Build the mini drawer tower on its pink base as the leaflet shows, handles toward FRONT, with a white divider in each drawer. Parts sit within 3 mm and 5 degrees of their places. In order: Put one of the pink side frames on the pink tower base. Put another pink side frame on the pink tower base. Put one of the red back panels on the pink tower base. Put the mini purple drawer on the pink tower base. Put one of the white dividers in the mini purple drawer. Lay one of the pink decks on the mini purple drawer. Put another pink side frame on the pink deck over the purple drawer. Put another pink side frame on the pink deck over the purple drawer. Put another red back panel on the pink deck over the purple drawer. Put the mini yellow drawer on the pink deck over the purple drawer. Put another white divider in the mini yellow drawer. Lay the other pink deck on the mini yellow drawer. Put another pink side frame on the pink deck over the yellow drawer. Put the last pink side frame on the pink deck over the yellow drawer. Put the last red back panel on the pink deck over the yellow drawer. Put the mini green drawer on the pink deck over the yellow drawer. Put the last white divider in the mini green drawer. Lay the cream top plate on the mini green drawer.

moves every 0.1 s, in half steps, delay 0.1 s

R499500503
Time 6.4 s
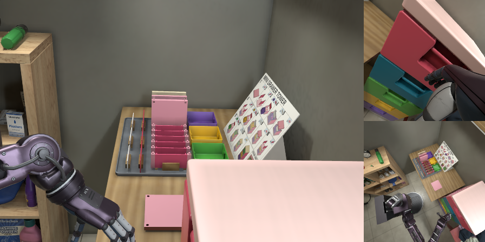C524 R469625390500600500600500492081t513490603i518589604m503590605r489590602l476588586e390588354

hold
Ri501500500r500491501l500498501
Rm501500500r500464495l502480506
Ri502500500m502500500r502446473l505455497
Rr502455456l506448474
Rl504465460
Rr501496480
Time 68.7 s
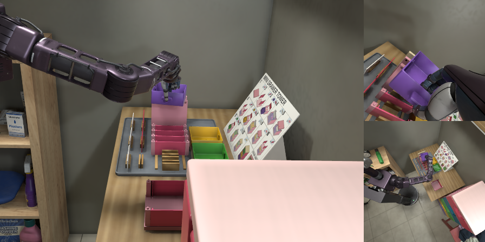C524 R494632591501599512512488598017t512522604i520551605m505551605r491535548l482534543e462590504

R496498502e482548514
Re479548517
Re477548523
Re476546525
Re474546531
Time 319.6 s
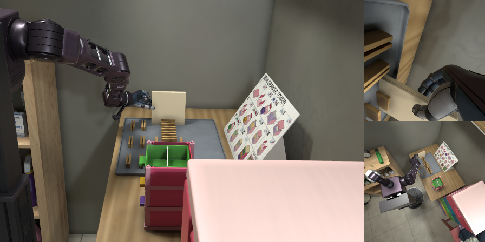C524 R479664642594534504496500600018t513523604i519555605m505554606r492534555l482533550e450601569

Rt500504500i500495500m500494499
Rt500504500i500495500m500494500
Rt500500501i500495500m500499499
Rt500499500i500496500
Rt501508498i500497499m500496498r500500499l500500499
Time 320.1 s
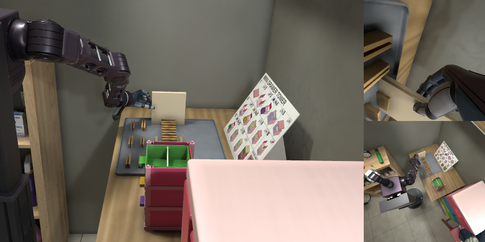C524 R478664642594534504496500600010t513526605i520548606m505548606r492534555l482533550e450601569

Rt501516495i499495497m500493497r500500498l500500498
R499494498501500502500t502520493i498492496m500490496l501500498
R501478497499500509500r500500498l501500498
R504460498499500518500i498491496r500500498l501500498e545452494
R512442497498500527500m498490495r500500498e560436488
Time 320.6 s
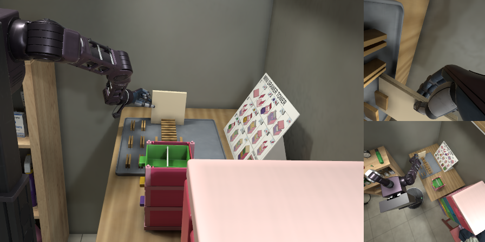C524 R479662642592538504496500600007t513528604i519548605m506547605r492534553l482533548e452599569

R519430499499500533500i499491497r500500498l500500498
R526430500500500537500
R530440500498500538500r500500498l500500498
R532456499498500538500
R530470500499500539500r500500498l500501498
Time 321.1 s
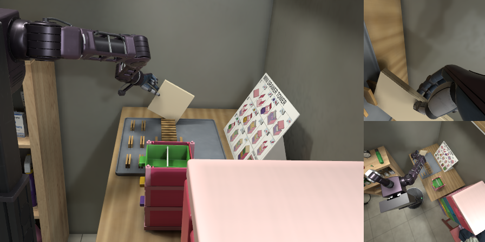C524 R485648642577564503496500600007t513527605i520547605m504547605r492534550l482533545e467583563

R534480499497500545500
R534476499499500548500
R528440499499500539500r500501499l500501499
R518408492501500523500e528446473
R522420454500500511500
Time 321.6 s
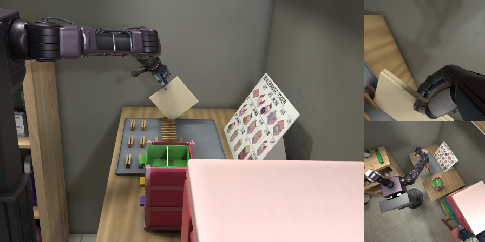C524 R492639642550587502495500600007t513527605i520547605m504547605r492534548l482534544e475576557

R532456411
R540484383t501519493r499501499
R543496374
R541500376
R539500380
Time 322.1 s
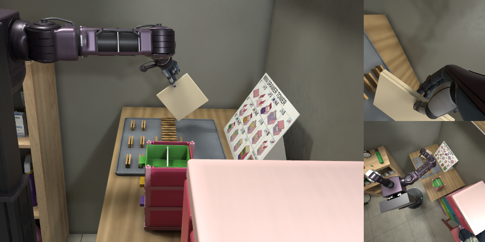C524 R501630618547588503495499600007t513528605i520547605m504547605r491535547l482535543e487569534

R531500403
R523500430
R511500463
hold
hold
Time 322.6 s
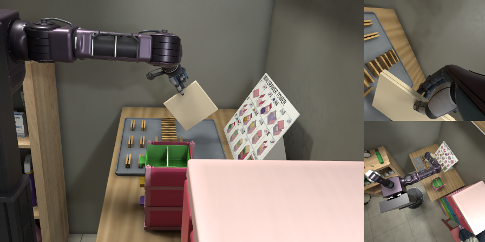C524 R508630600547588502495500600007t513528605i520547605m504547605r491535547l482535543e491569513

R498500501
hold
hold
hold
B498507500
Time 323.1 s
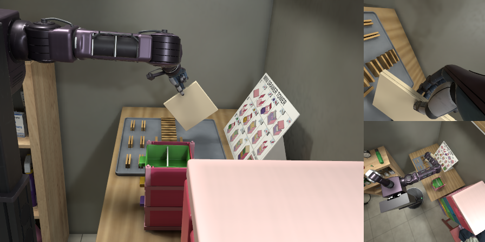C524 R508631600547588502496500600007t513528605i520547605m504547605r491535547l482535543e491569513

B495518501
B491531501
Rt500518493r500501499 B488542501
B486551501
B484556501
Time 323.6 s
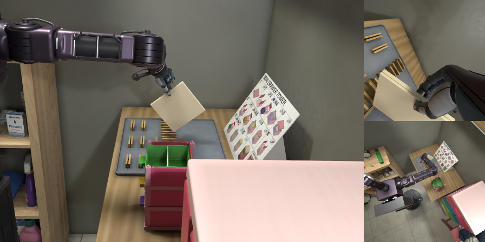C524 R492631597547588502495500600007t513528604i520547605m504547605r491536547l482535543e478569510

B483560501
B483559501
B484556501
B486549501
B489540501
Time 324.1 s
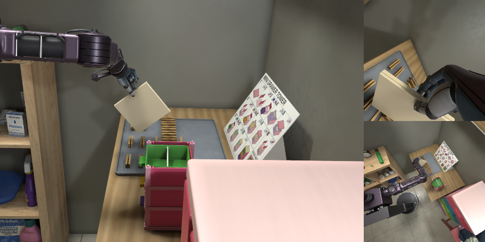C524 R460630590547588502495500600007t513527604i520547605m504547605r491536547l482535543e446569503

B492530501
B495517501
hold
hold
hold
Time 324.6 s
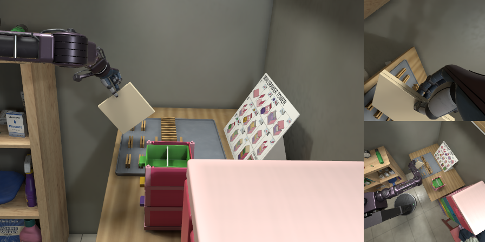C524 R449630588547588503495500600007t513527604i520547605m504547605r491536547l482535543e432569501

hold
hold
hold
hold
hold
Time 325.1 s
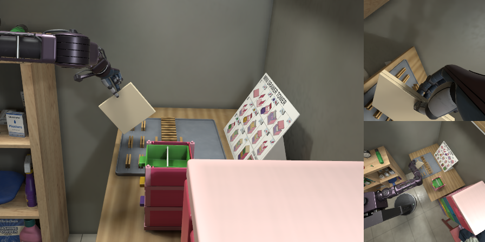C524 R449630588547588503495500600007t513527604i520547605m504547605r491536547l482535543e433569501

R497470499
R497434497
R501398487494498496500
R505384472487494495500
R518402440471488488500
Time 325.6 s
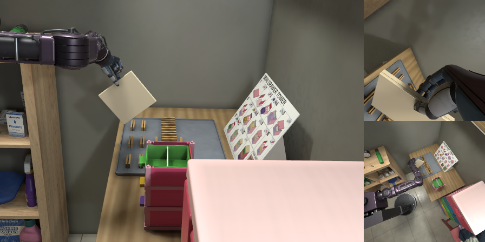C524 R449616586548588501494502600007t513527604i520547605m504547605r491536547l482535543e433568497

R528434410458480483500
R535468388449476478500
R538490378444474476500
R539502375442476475500
R539504375442476475500
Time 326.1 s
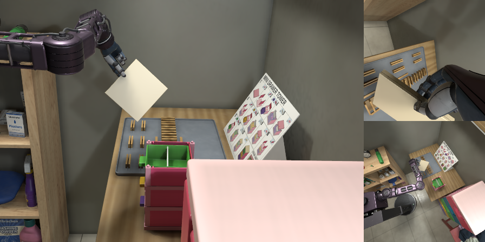C524 R458604561564574480479541589007t513527604i520547605m504547605r491536547l482535543e432567486

R537504376442476476500e482452441
R539502375442474476500e476412443
R538502373442474475500i497491496m500489494e469394452
R535502377444476476500e466402465
R538502378444476476500e466420471
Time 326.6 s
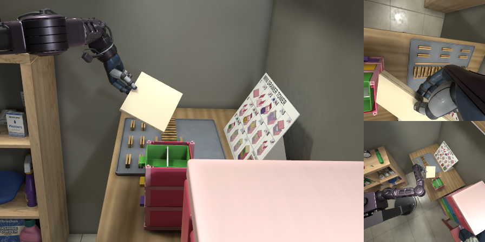C524 R470605528584544467477582552007t512527604i519547605m504546605r491536547l482535543e427552471

R540504377444476476500i499492497m500490495
R539506375444474476500
R536516379447476477500
R529552399455480482500e501504497
R521588431469486487500i499493497m499491496e523538514
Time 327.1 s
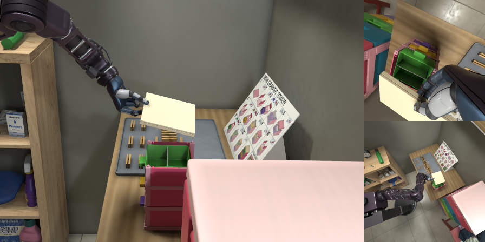C524 R481606497596510474490599504007t512527605i519546605m505546605r491536547l482535543e419537465

R509592466484492494500e531552522
R501572491495498498500
R496540502
hold
hold
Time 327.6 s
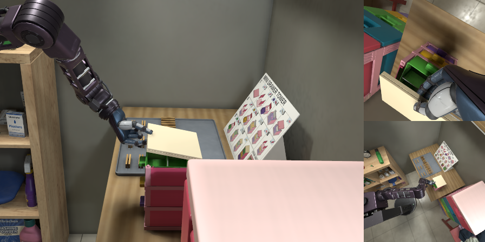C524 R483623490598504478494600493007t512527605i519546605m505546605r491536547l482535543e424545468

hold
hold
hold
R497498503499500498500
R496500506
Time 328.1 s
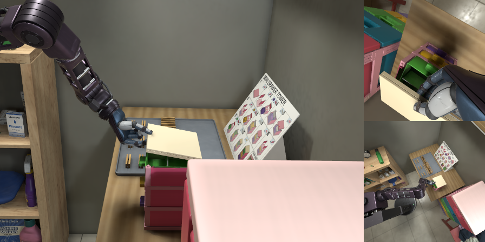C524 R483623490597504478494600494007t512527605i519546605m505546605r491536547l482535543e424545468

hold
hold
hold
R496512502501500497500
R496526500504500494500
